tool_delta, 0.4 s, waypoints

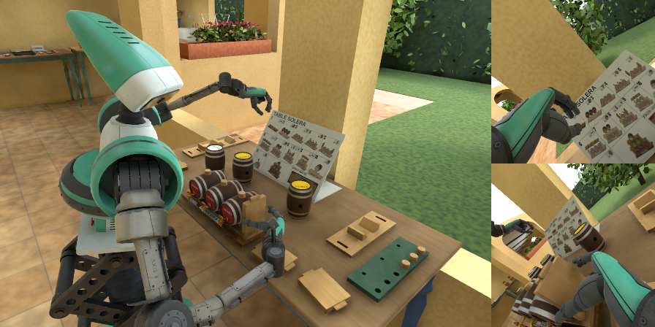R 54 616 861, -61 11 78, 79 0 62, 96, tips 15 -12 123, 24 104 125, 6 106 126, -10 40 64, -22 39 58. L 87 395 1313, 35 90 27, -83 43 -36, 16, tips 15 -31 124, 24 -62 125, 6 -62 125, -10 -40 66, -21 -39 60. Base. Camera 712, 1 44 90, 100 -2 0

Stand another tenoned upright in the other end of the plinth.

R507500481500500500500t500500500i500501500m500500500r500500501l500500502 L500500500500500500499t500500500i499500500m500500500r500500500l500500500
